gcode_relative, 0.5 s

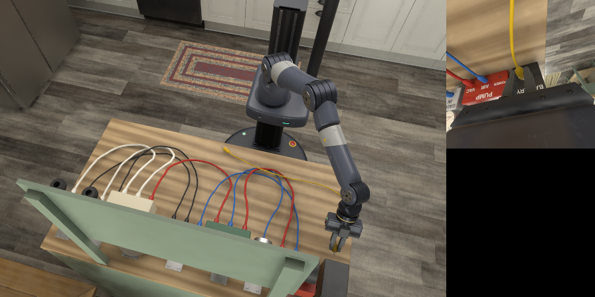R 713 338 71, 51 -1 -86, 1 100 -1, 16. Base. Camera 1177 76 1288, -52 -15 -84, -26 97 -1

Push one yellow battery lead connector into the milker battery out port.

G91 G1 X15.4 Y6.8 Z-33.3 A0.2 B4.6 C0.4 S0.3
